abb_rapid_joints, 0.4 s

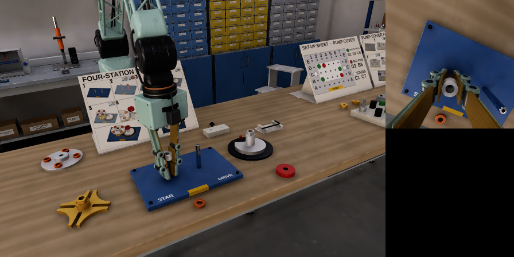R joints 0 45 102 0 32 -17, 812 -4 42, 0 0 -100, -29 96 0, 21. Torso joints 100. Camera 1469 -189 494, -84 34 -43, 41 91 -6
MoveAbsJ [0.3,45.3,102.4,0.1,32.4,-17.3], vmax, fine, tool0;
g_MoveTo 21.0;
Set_torso [100.2];

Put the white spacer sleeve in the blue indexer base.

g_MoveTo 36.9;
